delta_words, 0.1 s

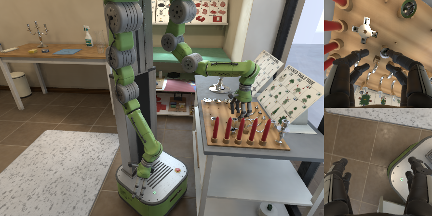R -142 877 709, -38 92 -13, -14 8 99, 126, tips 18 -74 147, 18 74 147, -18 74 147, -18 -74 147. L 416 555 910, 0 100 1, -30 -1 95, 38, tips 19 27 147, 18 -27 147, -18 -27 147, -18 27 147. Base. Camera 1379, 0 49 87, 100 1 0

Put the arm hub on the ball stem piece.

R right 0t500500500i500500500m500500500r500500500 L left 29 down 17 near 36 tipnear 1 cw 11 close 1i500500500m500500500r500500500 B500500500
